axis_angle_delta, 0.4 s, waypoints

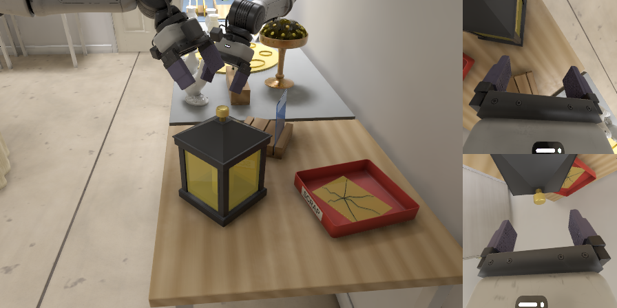R 501 210 1110, 44 43 -79, -69 72 0, 94. L 355 284 1023, 28 -44 -85, -84 -54 1, 94. Base. Camera 1185 101 1376, -80 21 -56, 24 97 1

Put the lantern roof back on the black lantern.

right position: -0.2 -0.3 0.5; rotation: -0.64 0.77 -0.04 0.2
left position: 0.0 0.1 0.0
